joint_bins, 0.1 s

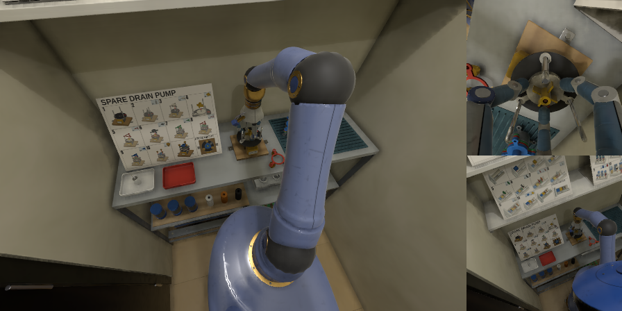R joints 18 28 18 99 -10 55 2, 526 -32 94, 0 0 -100, 100 3 0, 49, tips 0 -32 146, 28 16 146, -28 16 147. Torso joints 511. Base. Head -11 55. Camera 11 138 675, 57 -11 -82, -18 -98 0

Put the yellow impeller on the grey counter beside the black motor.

128 128 128 128 128 128 128 77 128 131 128 125 126 128 132 126 127 128 128 128 128 128 128
